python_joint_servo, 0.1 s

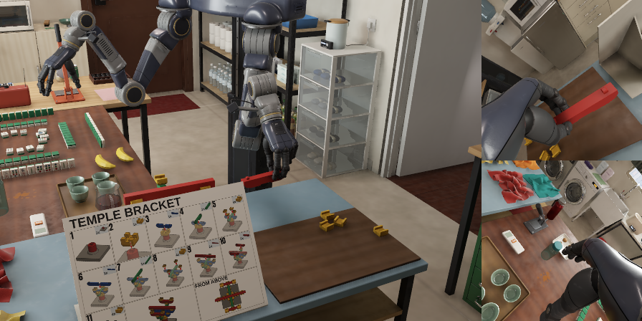R joints 12 45 4 104 7 -113 -11, 521 -281 319, 0 0 -100, 100 0 0, 96, tips 15 -12 123, 21 106 124, 4 106 125, -13 107 122, -28 104 102. L joints 24 24 21 112 -22 -98 12, 360 509 223, 0 1 -100, -38 -93 -1, 13, tips 15 -33 124, 23 -61 126, 6 -61 125, -10 -43 56, -22 -42 51. Torso joints 686. Base. Camera 1340 1281 837, -67 -61 -42, -68 73 1
right.servo_j([0.201, 0.784, 0.073, 1.814, 0.119, -1.969, -0.188])
right.gripper.move(0.096)
right.move_thumb(0.015, -0.012, 0.123)
right.move_index(0.021, 0.106, 0.124)
right.move_middle(0.004, 0.106, 0.125)
right.move_ring(-0.013, 0.107, 0.122)
right.move_little(-0.028, 0.104, 0.102)
left.servo_j([0.418, 0.423, 0.369, 1.961, -0.383, -1.705, 0.201])
left.gripper.move(0.013)
left.move_thumb(0.015, -0.033, 0.124)
left.move_index(0.023, -0.061, 0.126)
left.move_middle(0.006, -0.061, 0.125)
left.move_ring(-0.010, -0.043, 0.056)
left.move_little(-0.022, -0.042, 0.051)
torso.move(0.686)
base.move(0.000, 0.000, 0.000)

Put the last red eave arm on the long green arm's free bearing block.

left.servo_j([0.297, 0.353, 0.315, 2.065, -0.448, -1.792, 0.323])
left.gripper.move(0.001)
left.move_thumb(0.016, -0.048, 0.119)
left.move_index(0.022, -0.052, 0.123)
left.move_middle(0.006, -0.053, 0.122)
left.move_ring(-0.011, -0.044, 0.055)
left.move_little(-0.021, -0.041, 0.052)
